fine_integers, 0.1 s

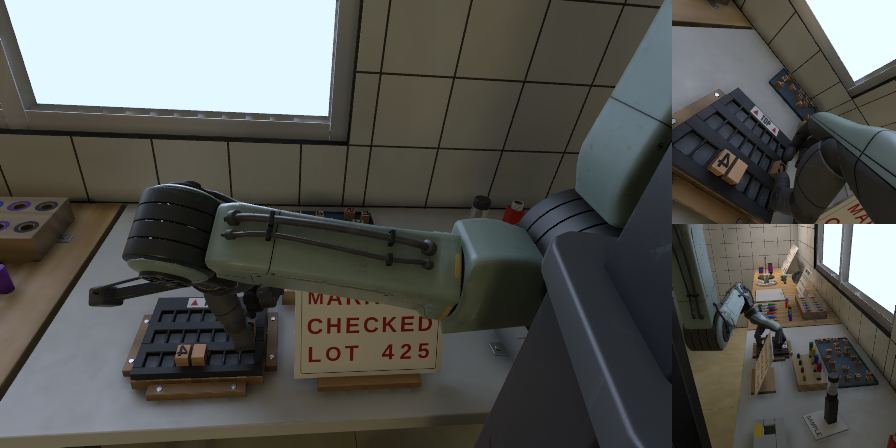R 130 365 41, 4 -25 -97, 97 26 -3, 9, tips 22 36 129, 23 77 131, 8 52 87, -13 48 77. Base. Camera -239 199 470, 83 14 -54, 22 -97 8
12973,36495,4088,17921,23378,-2650,946,2195,3602,12893,2326,7712,13108,814,5205,8683,-1323,4849,7716,0,0,0

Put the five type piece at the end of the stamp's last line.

13689,36931,5169,17974,23456,-2592,931,2198,3569,12893,2283,7707,13096,813,5219,8827,-1327,4830,7859,-1,0,-2
